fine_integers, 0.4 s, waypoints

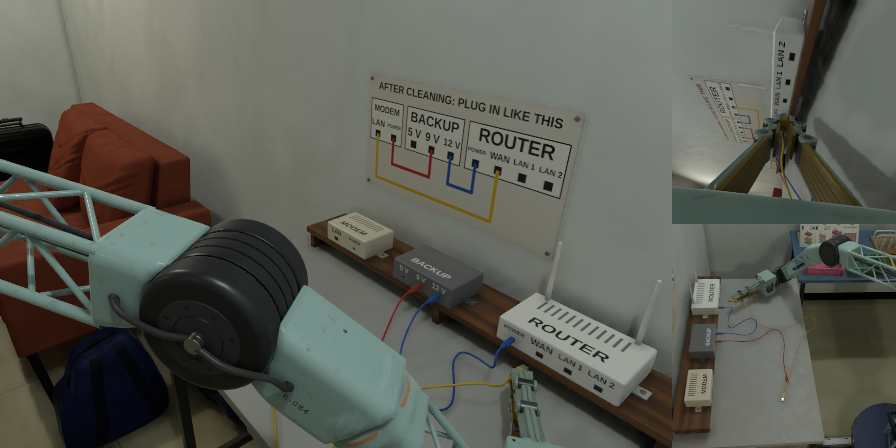R 876 -589 75, 81 59 0, 0 0 -100, 11. Base. Camera 246 -870 672, 57 70 -44, 78 -63 1
87592,-58944,7478,-14436,7372,-7316,1074,0,0,0

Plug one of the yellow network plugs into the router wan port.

90516,-58832,7598,-14448,7282,-7393,0,-43,0,1
